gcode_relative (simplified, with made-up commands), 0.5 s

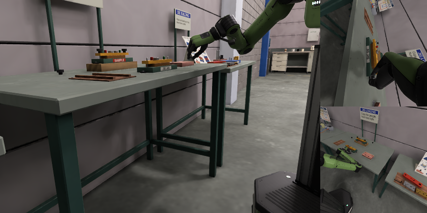R 428 -403 919, 13 -64 -75, 99 1 16, 3, tips 15 33 124, 16 58 126, 7 45 63, -10 43 55. Base. Camera 1004 548 944, -38 -89 -24, -92 40 -2

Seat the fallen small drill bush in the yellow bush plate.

G91 G1 X-14.2 Y-57.4 Z-16.0 A-10.3 B7.4 C1.7 S0.0
